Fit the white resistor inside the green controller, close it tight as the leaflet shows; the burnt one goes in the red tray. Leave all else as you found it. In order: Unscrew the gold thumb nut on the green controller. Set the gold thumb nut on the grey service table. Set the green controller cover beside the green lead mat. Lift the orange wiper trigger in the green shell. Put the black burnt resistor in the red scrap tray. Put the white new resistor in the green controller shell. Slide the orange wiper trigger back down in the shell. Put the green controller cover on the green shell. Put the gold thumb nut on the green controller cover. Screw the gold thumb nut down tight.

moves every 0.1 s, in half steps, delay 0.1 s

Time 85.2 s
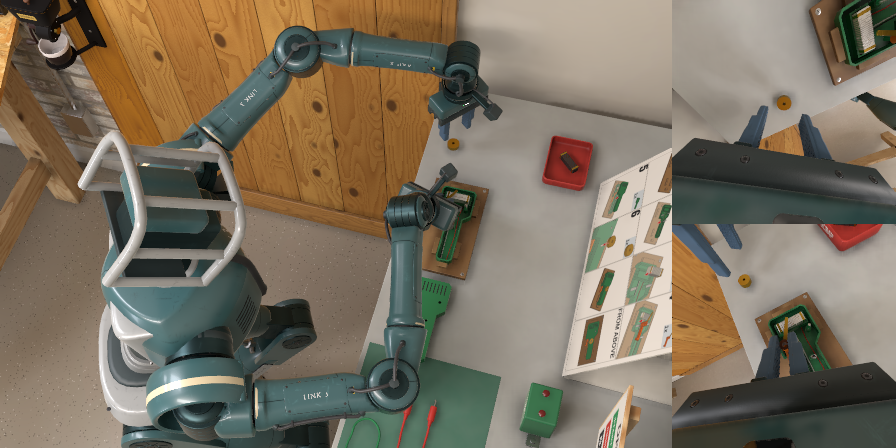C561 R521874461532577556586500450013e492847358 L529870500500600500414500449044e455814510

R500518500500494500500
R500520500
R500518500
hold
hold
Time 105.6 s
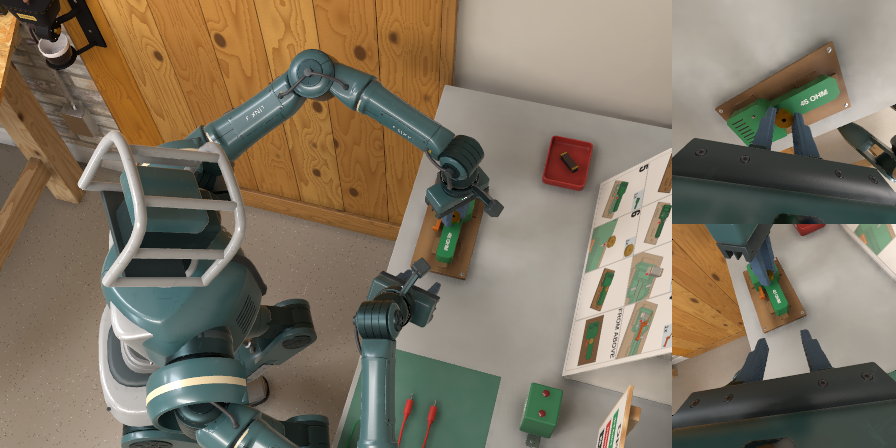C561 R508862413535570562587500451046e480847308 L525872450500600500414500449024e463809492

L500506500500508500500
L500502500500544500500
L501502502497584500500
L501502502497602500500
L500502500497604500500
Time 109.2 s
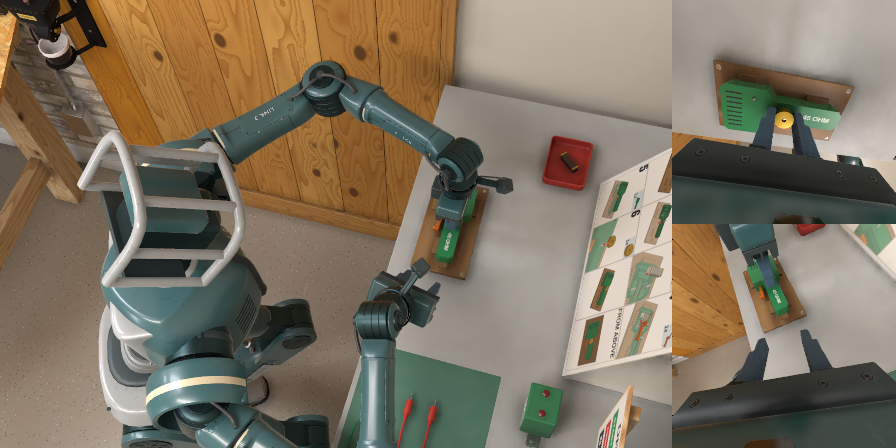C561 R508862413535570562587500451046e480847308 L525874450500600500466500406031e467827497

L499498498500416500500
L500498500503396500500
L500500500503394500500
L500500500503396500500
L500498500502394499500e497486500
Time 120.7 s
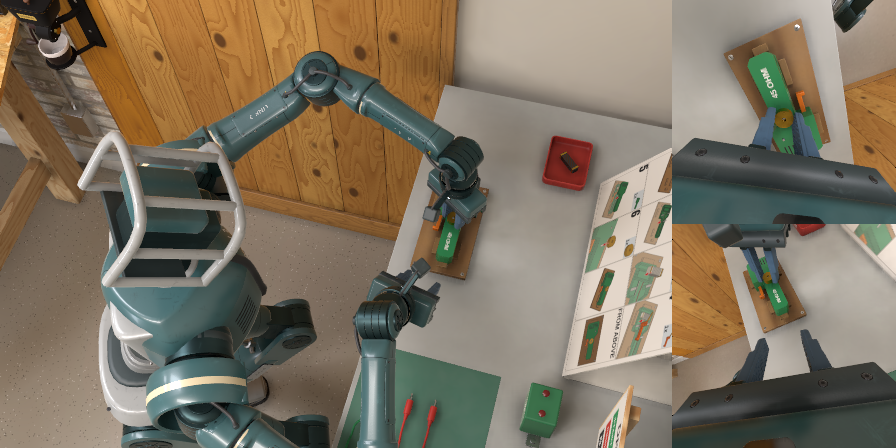C561 R508862413535570562587500451046e480847308 L525873450500600500454500589024e465817495

L501502502497606500500
L503502500497606500500e503506500
L502504499497606500500
L502504499497604500500
L500504500496606501500
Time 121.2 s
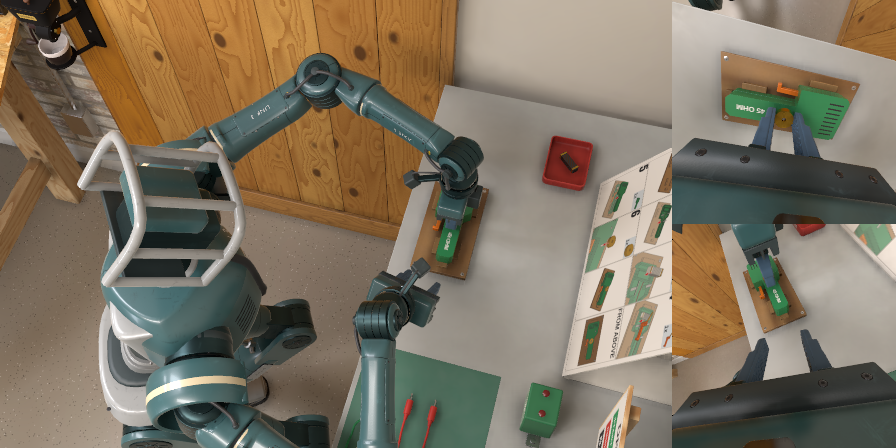C561 R508861413535570562587500451046e480847308 L525873450500600500550499587024e466820496

L500502500496606501500
L500502500497606502500
L500504500497606502500
L500504500497608502500
L500502500497606500500
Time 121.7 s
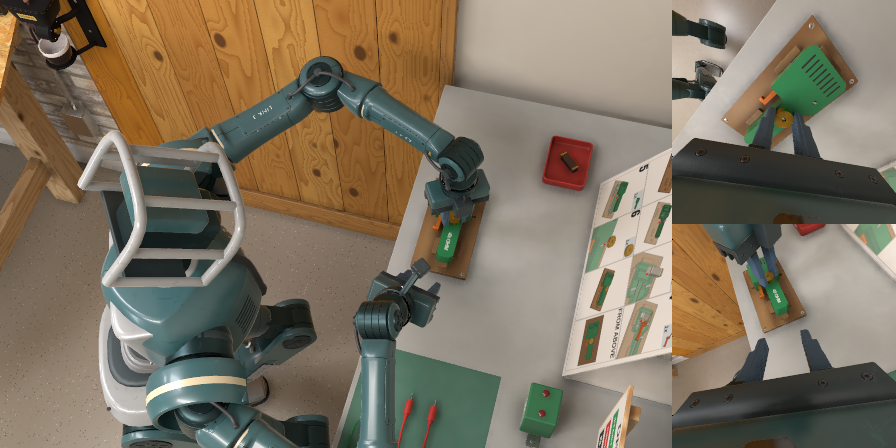C561 R508862413535570562587500451046e480847308 L525873450500600500600500505024e466823497

L500502500497606500500e501504502
L500502500497606502500
L500502500497606502500
L500502500498606501500
L500502500498606501500
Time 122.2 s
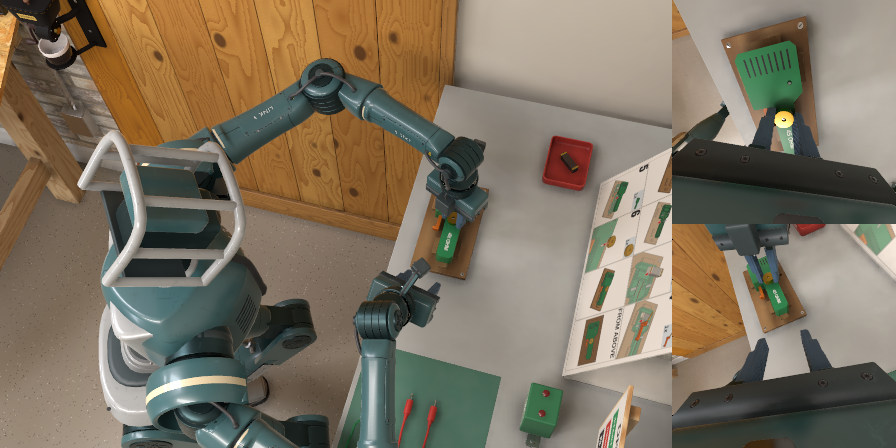C561 R508862413535570562587500451046e480847308 L525873450500600500558500419024e467825497

L500502500498606501500
L500502500497606500500
L500502500497600500500
L501502502498562501500
hold
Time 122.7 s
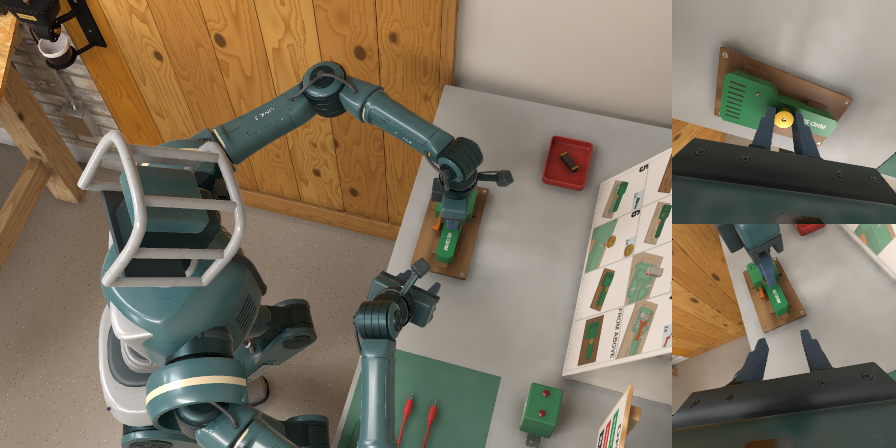C561 R508862413535570562587500451046e480847308 L525873450501600500469501405024e467827497

hold
hold
L501502502498500501514
L501502502498492501500e497490500
L500502500500456500500e499488498
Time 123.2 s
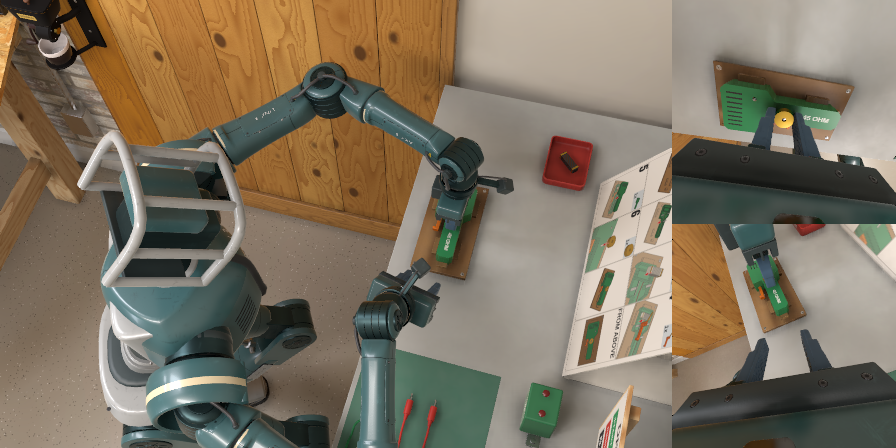C561 R508862413535570562587500451046e480847308 L525874450500600500467500406034e467827497

L499498498502416499500
L500498500503398500500
L501500502503394500500
L500500500502394499500
L499500498502394499500
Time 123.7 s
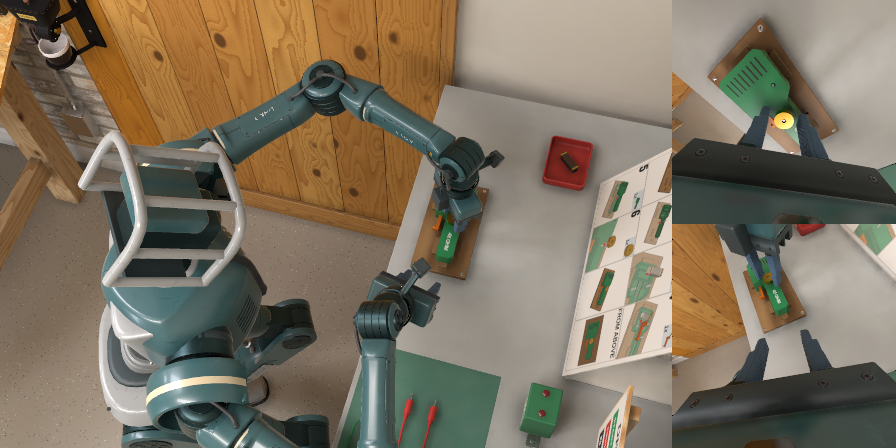C561 R508862413535570562587500451046e480847308 L525873450500600500553500415038e467825497

L500500500503394500500
L500500500503394500500
L500500500502394499500
L500500500502394499500
L500500500503394500500e498484497
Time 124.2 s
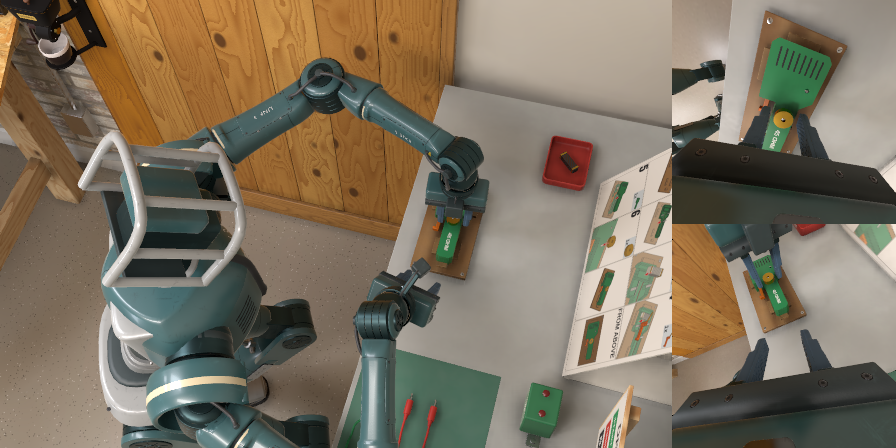C561 R508862413535570562587500451046e480847308 L525873450500600500600500500038e466824497

L500500500503394500500
L500498500503394500500
L500500500503394500500
L500500500502394499500
L500500500502394499500
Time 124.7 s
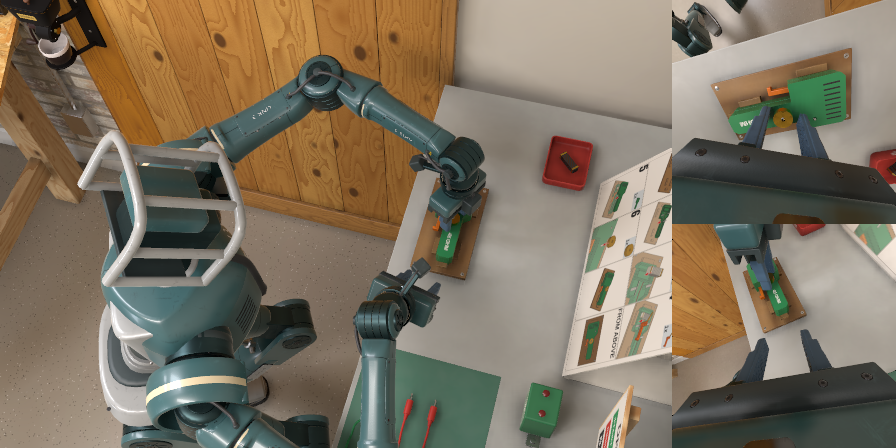C561 R508862413535570562587500451046e480847308 L525873450500600500554500584038e466820496

L500500500503396500500
L500500500503396500500e496484495
L500498500503394500500
L499500498503394500500
L500500500503396500500
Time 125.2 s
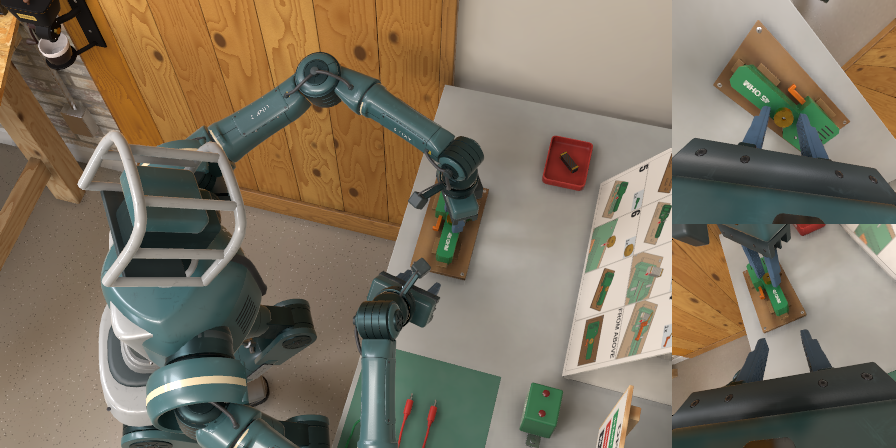C561 R508862413535570562587500451046e480847308 L525873450500600500458500591038e465817495

L500500500503396500500
L500500500503394500500
L502500499502394499500
L500500500503394500500e496480491
L500500500503394500500
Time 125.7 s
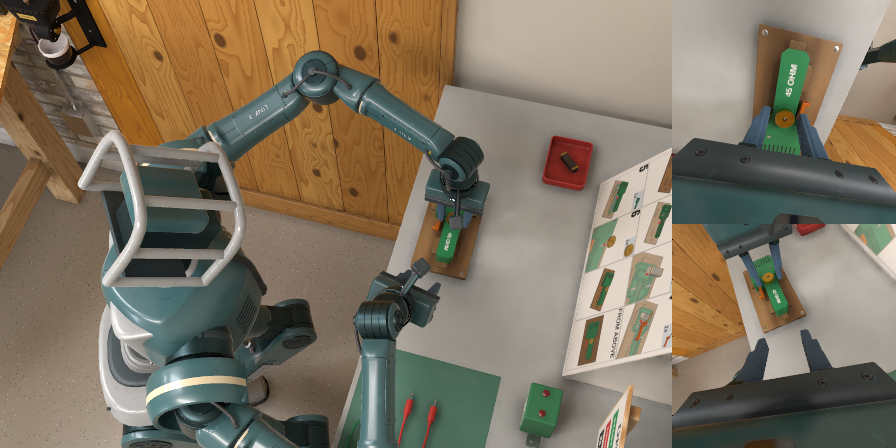C561 R508862413535570562587500451046e480847308 L525874450500600500401500514038e464813494

L500498500503394500500
L500500500503400500500
L500500500502438499500
L500500500500478500500
hold
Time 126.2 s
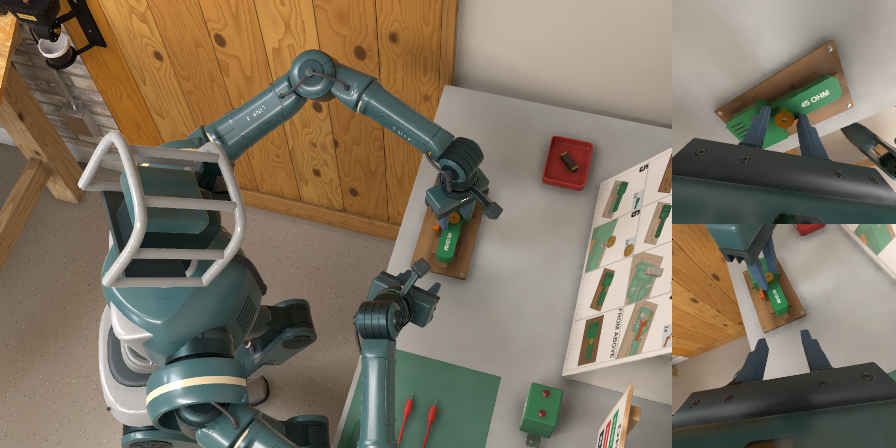C561 R508862413535570562587500451046e480847308 L525873450500600500414500449038e464810492

L500500500500500500462
hold
hold
hold
L501500502500508500500
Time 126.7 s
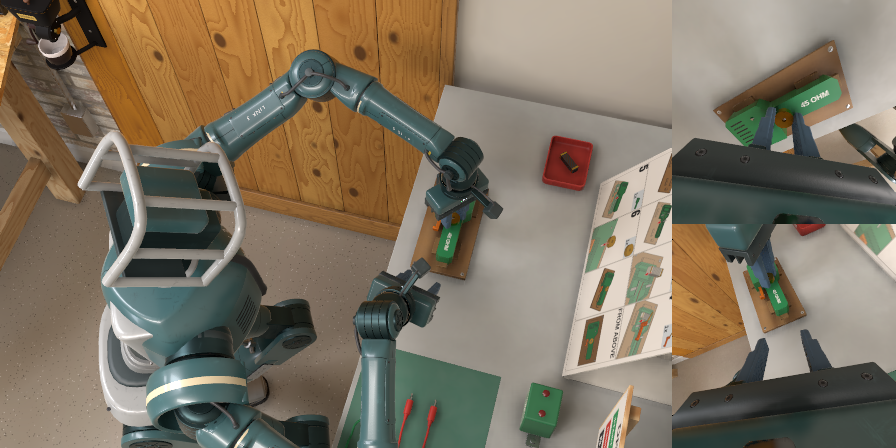C561 R508862413535570562587500451046e480847308 L525873450500600500414500449024e464810492

L501500502500546500500
L501500502497584500500
L501500502497602500500
L501500502497606500500
L500502500497606500500
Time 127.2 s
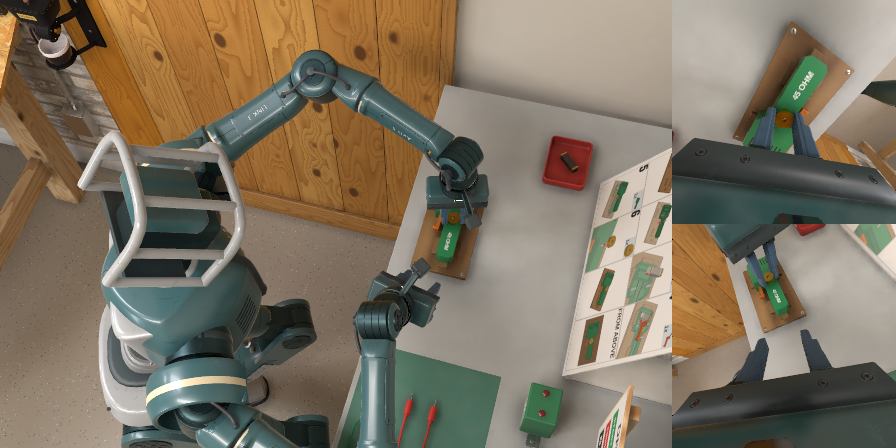C561 R508862413535570562587500451046e480847308 L525873450500600500402500519024e464814494

L500502500497606500500
L501502502498606501500
L501502502498604501500e503508500
L501502502497606500500
L501502502497606500500
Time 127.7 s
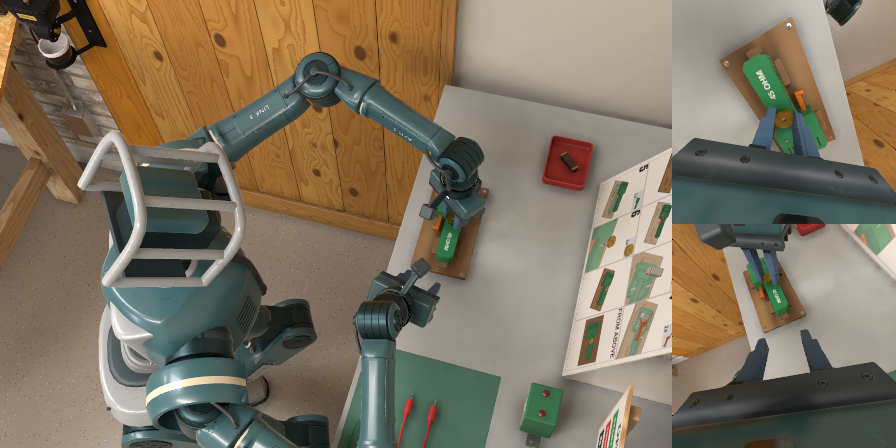C561 R508861413535570562587500451046e480847308 L525873450500600500464500593024e465817495

L501502502497604500500
L501502502497606500500
L501502502497608500500
L501502502497606500500
L501502502497606500500
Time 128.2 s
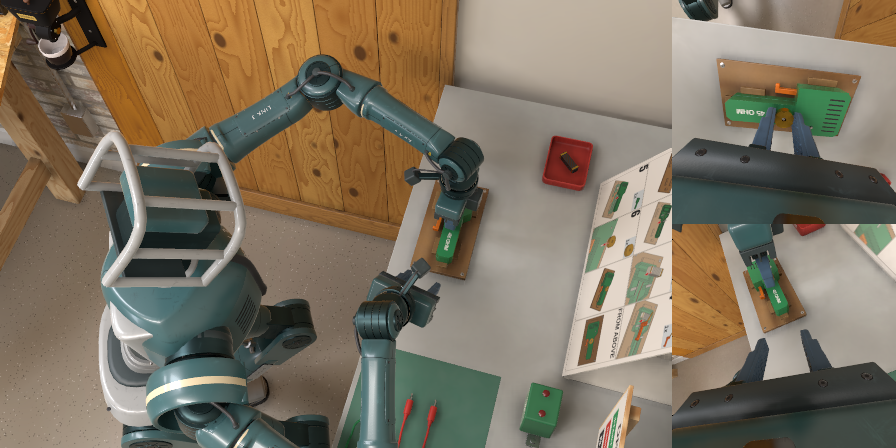C561 R508862412535570562587500451046e480847308 L525873450500600500558500581024e466821496

L501502502497606500500e501506502
L501502502496606501500
L501502502497606502500
L501502502497606502500
L500502500498604501500
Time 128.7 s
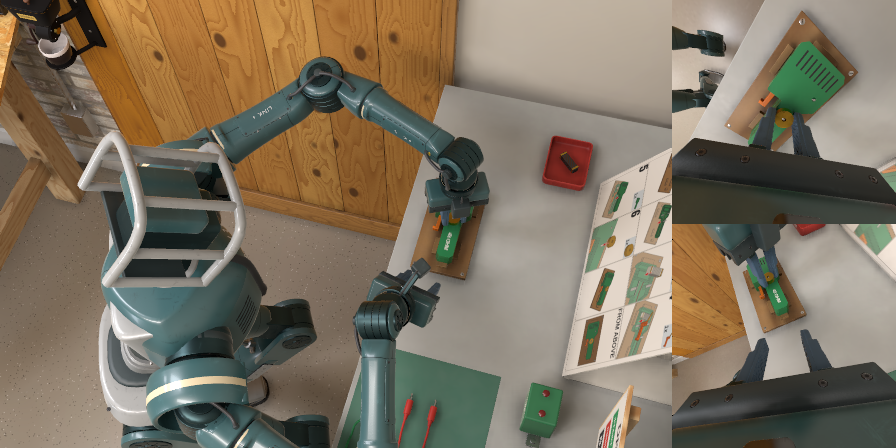C561 R508862413535570562587500451046e480847308 L525873450500600500600500495024e466823497

L500502500497606500500
L501502502496606501500
L501502502497604502500e500502500
L501502502498606501500
L501502502497606500500
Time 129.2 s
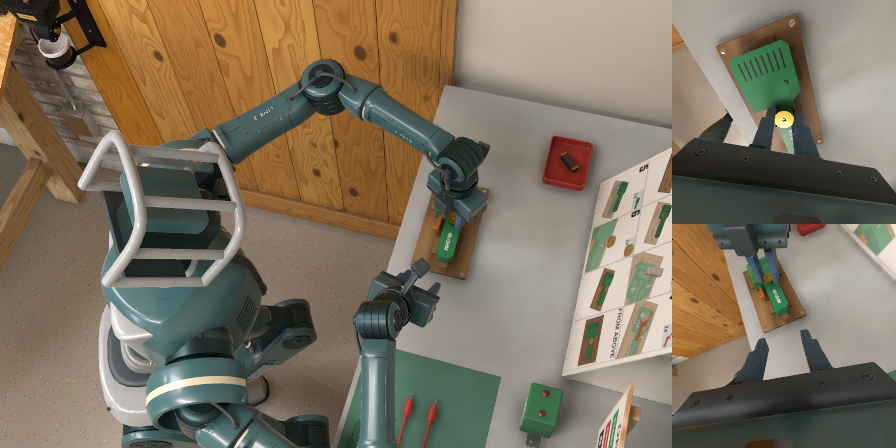C561 R508861413535570562587500451046e480847308 L525873450500600500549500413024e467825497

L501502502497606500500
L501502502497606500500
L501502502497598500500
L501502502500562500500
L501502502500522500500
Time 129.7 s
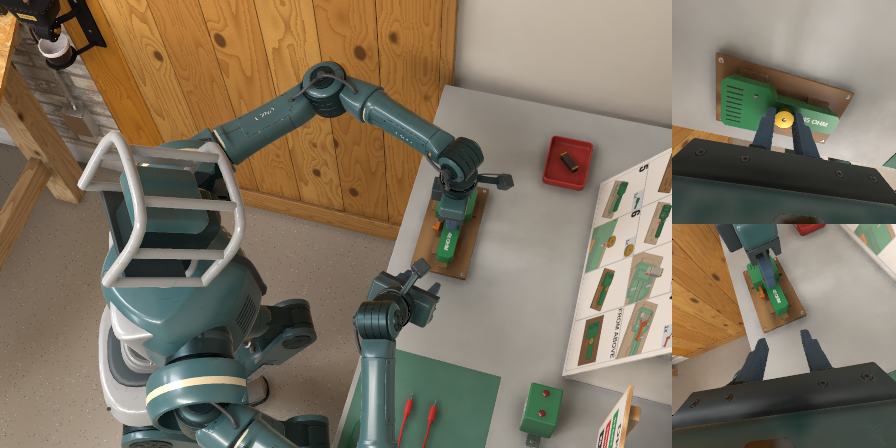C561 R508862413535570562587500451046e480847308 L525873450500600500467500406024e467827497

hold
hold
L501502502500500500514
L501502502500492500500
L500502500500452500500
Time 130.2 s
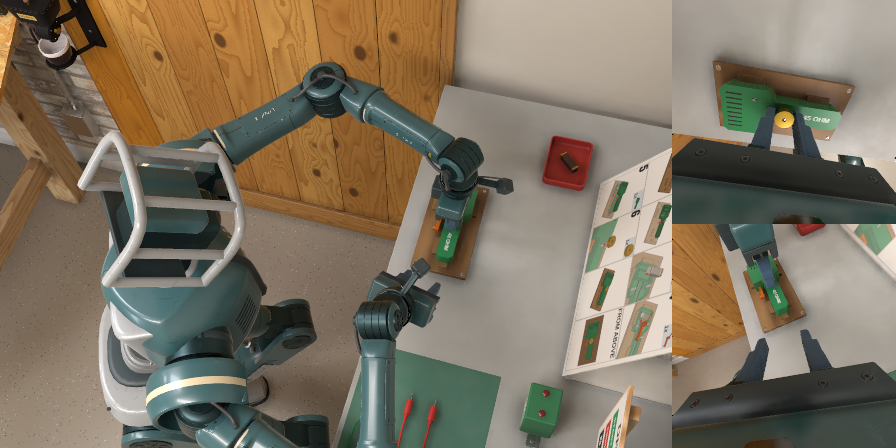C561 R508862413535570562587500451046e480847308 L525874450500600500467500406034e467828497

L499500498502412499500
L500498500503394500500e497488500
L500500500503390500500
L500500497503388500500
L500500497502390499500
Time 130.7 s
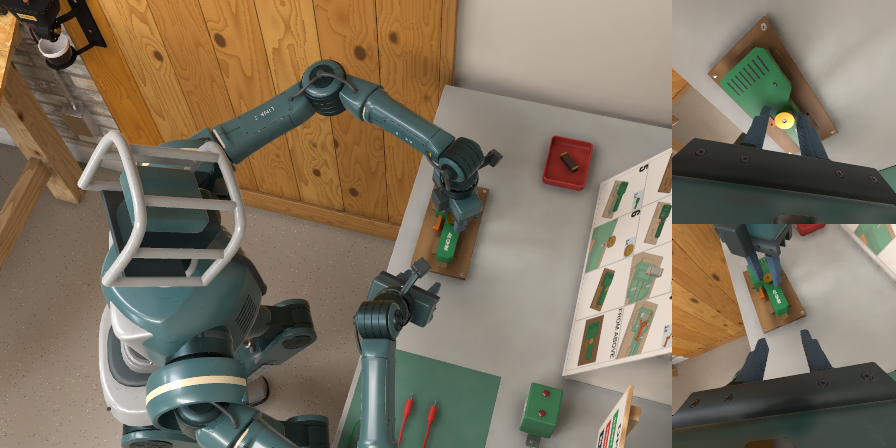C561 R508862413535570562587500451046e480847308 L525874450500600500557500418038e467826497

L500498500502388499500
L500500503503390500500
L500500500503390500500e498486497
L502500499503390500500
L500500500503388500500
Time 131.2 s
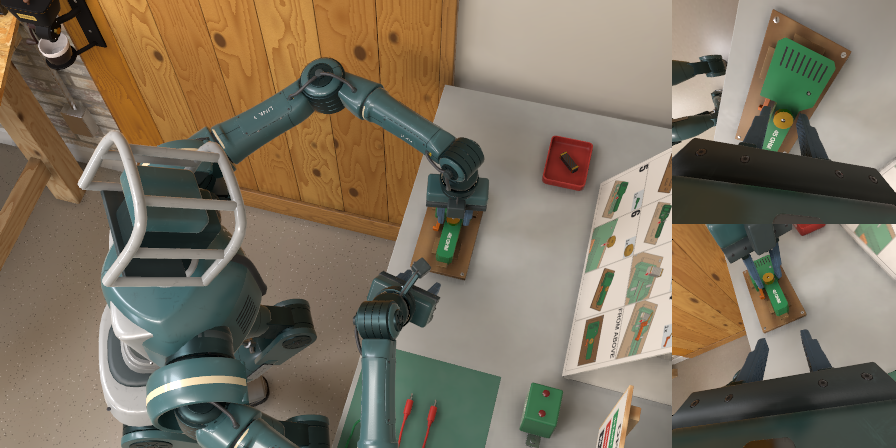C561 R508862413535570562587500451046e480847308 L525874450500600500600500509038e466823496

L500500500502390499500
L500500500503390498500
L500500500503390500500
L499500498503390500500e496482495
L500500500503388500500
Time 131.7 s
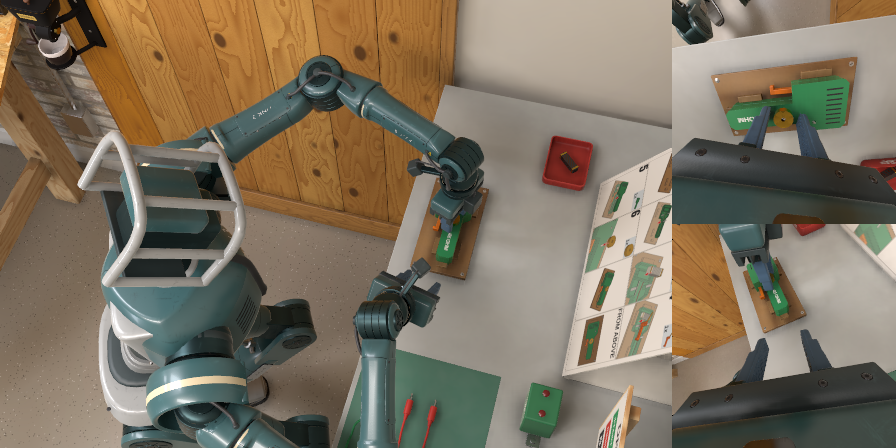C561 R508862413535570562587500451046e480847308 L525874450500600500542500591038e466820496

L500498500503390500500
L500500500503390500500
L500500500503390500500
L500500500504390499500
L500500500504390499500
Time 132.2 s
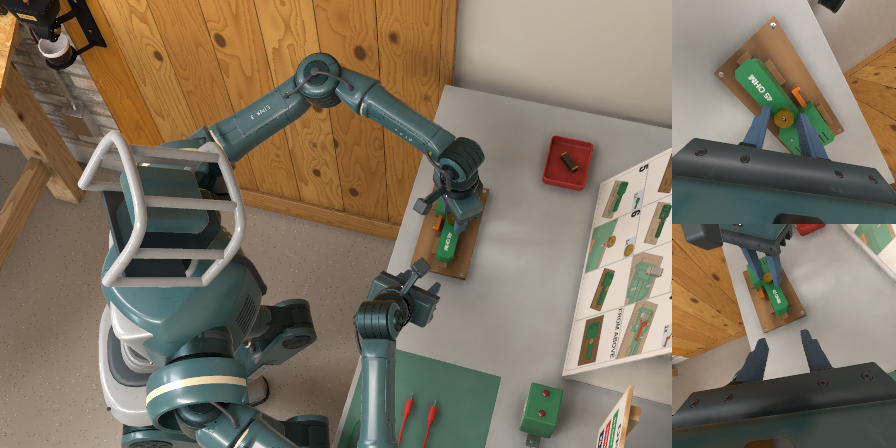C561 R508862413535570562587500451046e480847308 L525874450500600500443500583038e465817495

L499500498502396499500
L500500500500436500500
L501500502500478500500
L500500500
L500500500500500500462
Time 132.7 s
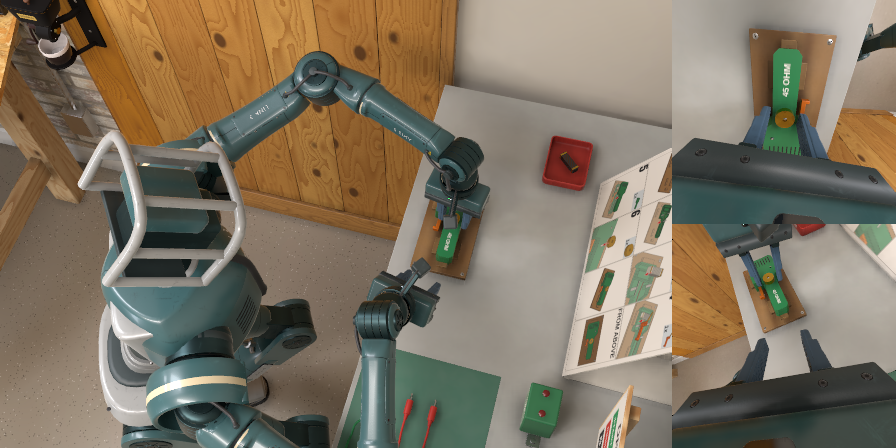C561 R508862413535570562587500451046e480847308 L525874450500600500411500545038e465815495

hold
hold
hold
L500500500
hold
L500500500500508500500
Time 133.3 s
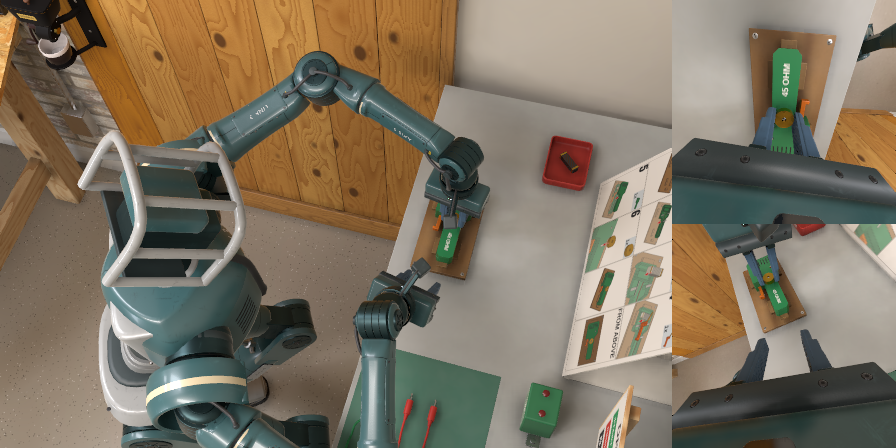C561 R508862413535570562587500451046e480847308 L525874450500600500411500545024e465815495

L500500500500544500500
L500500500498584501500
L500500500497602500500e503504500
L500500500497604500500
L500500500497606500500
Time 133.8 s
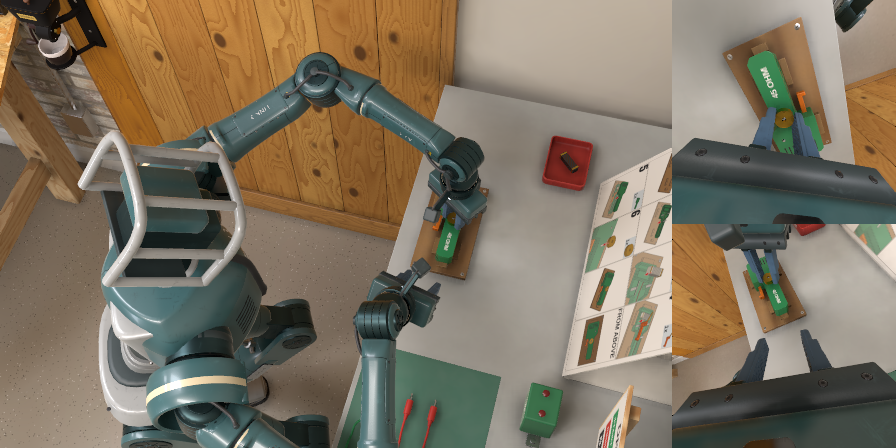C561 R508862413535570562587500451046e480847308 L525874450500600500454500589024e465817495

L500500500497608500500
L500500500497606500500
L500500500498606501500
L500502500498606501500
L500500500497604502500
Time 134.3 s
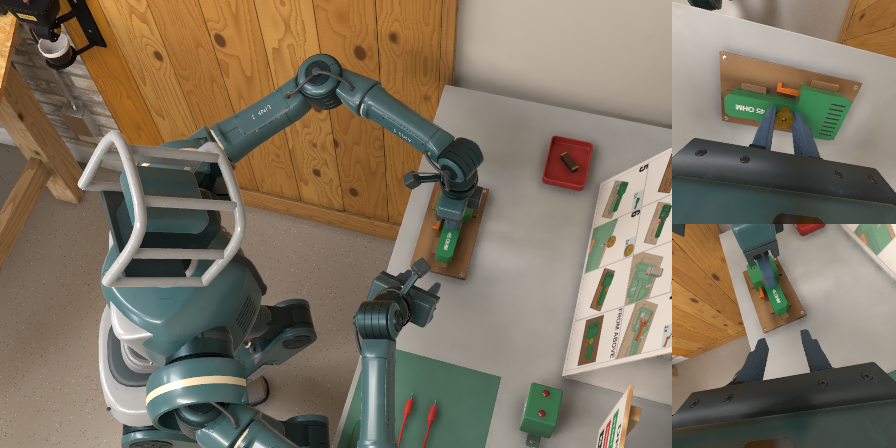C561 R508862413535570562587500451046e480847308 L525874450500600500551500586024e466821496

L501500502496604501500
L500502503496606501500
L498502501497606500500e501504502
L500502503498604501500
L501502502498604501500
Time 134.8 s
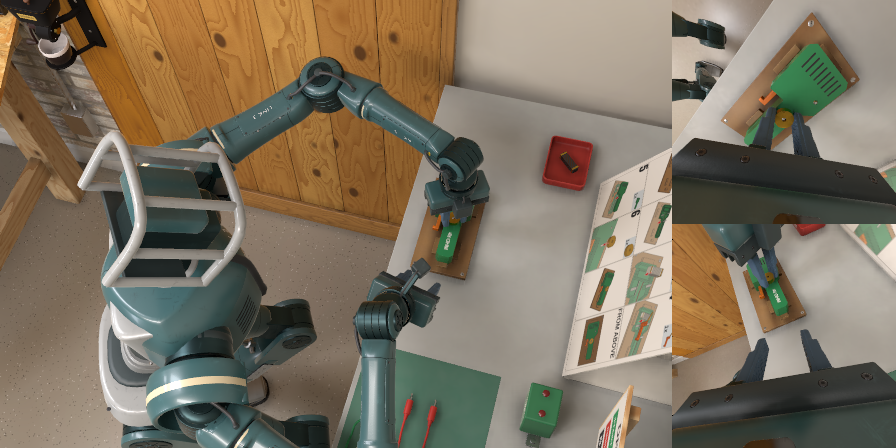C561 R508862412535570562587500451046e480847308 L525874450501600500600499504024e466823497

L501502502498606501500
L501502502498608501500
L501500502498606501500
L501500502497608500500
L501500502497610500500
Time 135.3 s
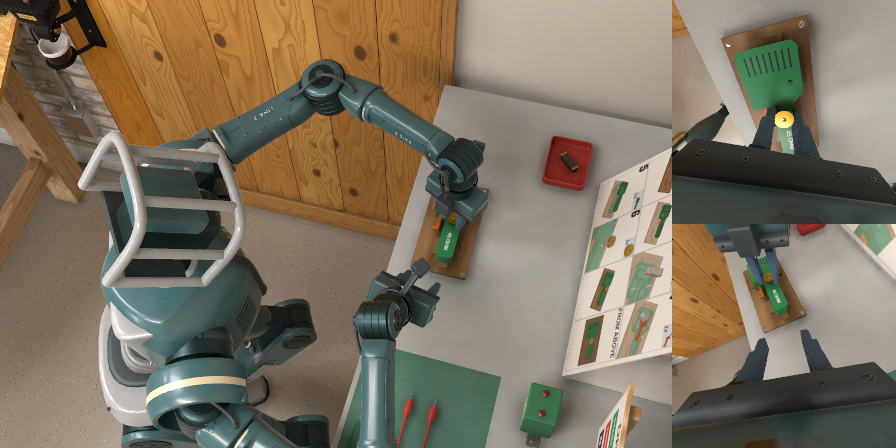C561 R508862413535570562587500451046e480847308 L525874450500600500559500419024e467826497

L500500500498610501500e502504499
L500500500498600501500
L498500501498564501500
L498500501500524500500
hold
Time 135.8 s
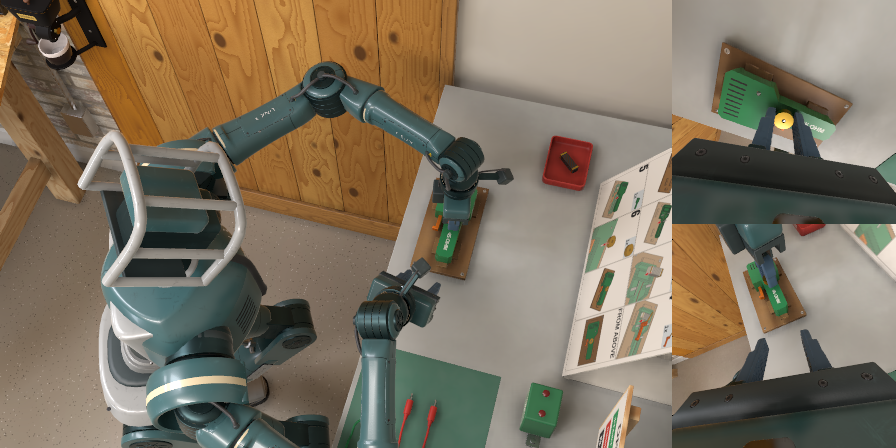C561 R508862413535570562587500451046e480847308 L525874450500600500485500401024e467827497

hold
hold
L501500502500520500500
L501500502500536500500
L500500500500528500500
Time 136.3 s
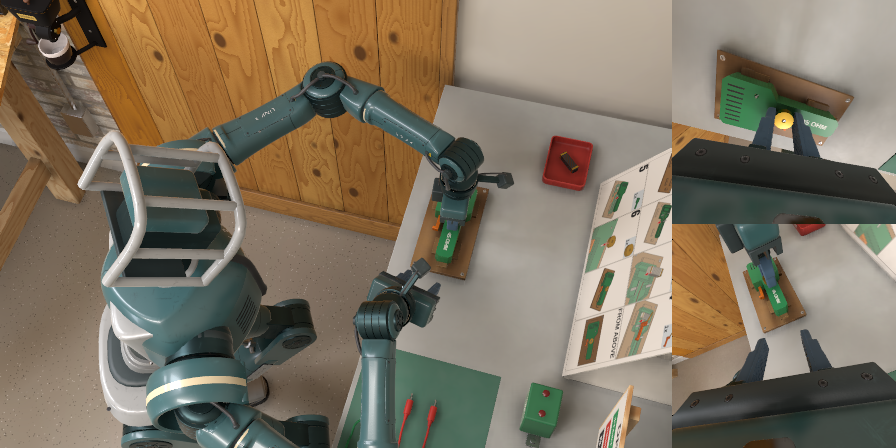C561 R508862413535570562587500451046e480847308 L525874450500600500472500404024e467828497

L498500501500512500520
hold
hold
hold
hold
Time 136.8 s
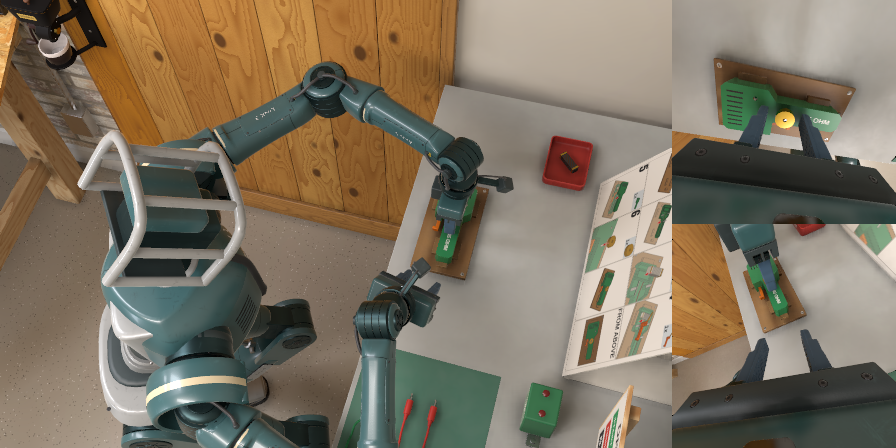C561 R508862413535570562587500451046e480847308 L525874450500600500467500405044e467828497

hold
L502488499
L500472500
L497452502
L493440508
L478438524
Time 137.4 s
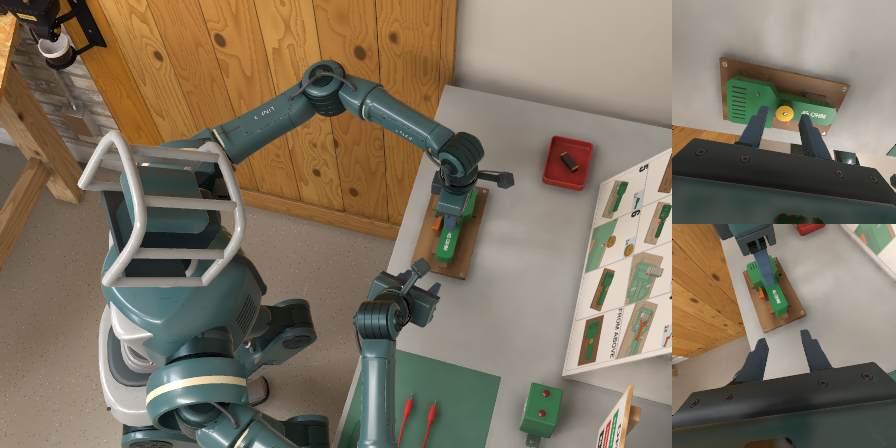C561 R508862413535570562587500451046e480847308 L525866450500600500467500406044e466823497

L461446542
L452452552e460476553
L450460553e457480553
L460472540
L475482527
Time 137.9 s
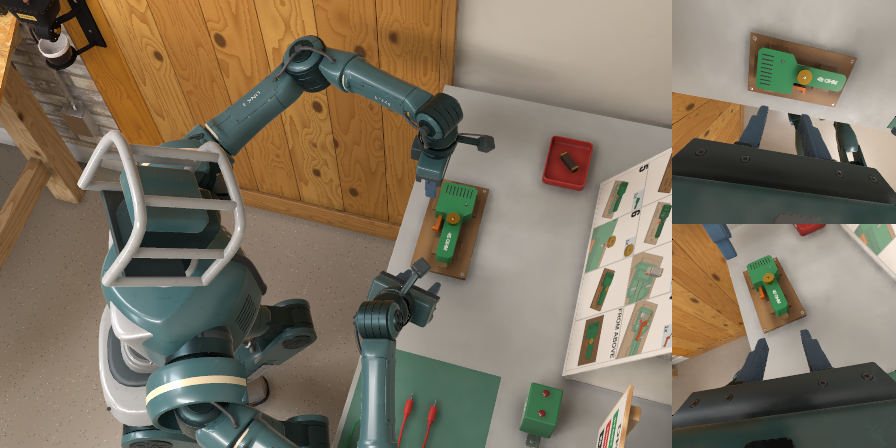C561 R508862413535570562587500451046e480847308 L514853462501600500467500405044e457818509

L490490513
L497498502
hold
hold
hold
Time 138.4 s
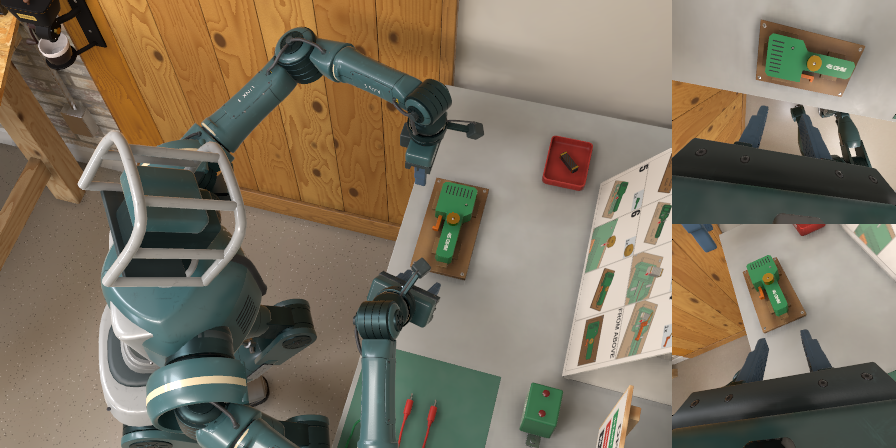C561 R508862413535570562587500451046e480847308 L511851465500600500467500405044e456818511

hold
hold
hold
hold
hold
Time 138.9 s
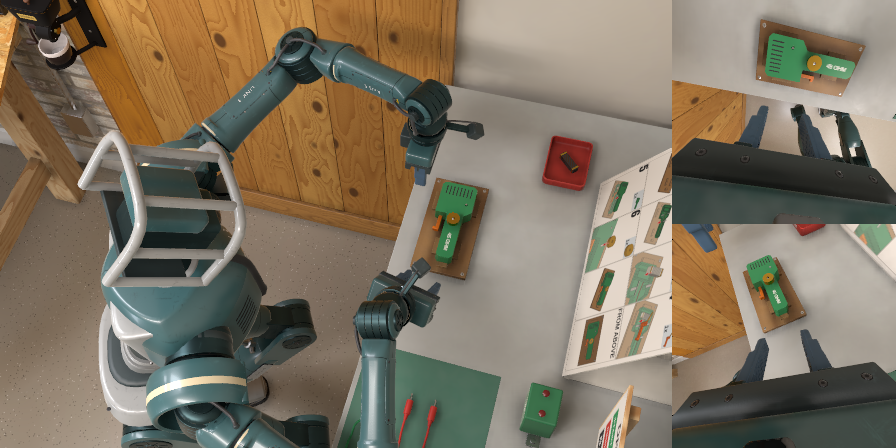C561 R508862413535570562587500451046e480847308 L511851465500600500467500405044e456818511

done
